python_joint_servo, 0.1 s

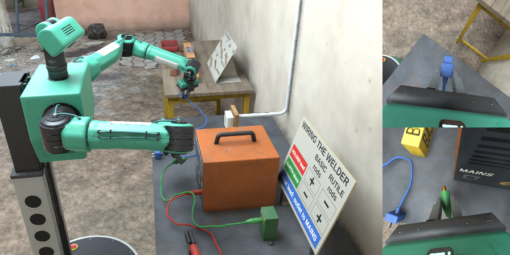R joints 89 12 -115 112 -128 66 -86, 502 50 92, 40 14 -91, 33 -95 0, 21. L joints 100 60 -114 86 -100 94 -39, 585 542 183, -19 38 -91, 90 43 -1, 27. Torso joints 685. Base. Camera 369 -1418 1089, 11 86 -49, 99 -14 -1
right.servo_j([1.555, 0.216, -2.004, 1.948, -2.234, 1.155, -1.509])
right.gripper.move(0.021)
left.servo_j([1.740, 1.046, -1.998, 1.494, -1.737, 1.635, -0.688])
left.gripper.move(0.027)
torso.move(0.685)
base.move(0.000, 0.000, 0.000)

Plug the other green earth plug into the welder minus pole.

right.servo_j([1.541, 0.232, -1.996, 1.968, -2.240, 1.233, -1.378])
right.gripper.move(0.001)
left.gripper.move(0.000)
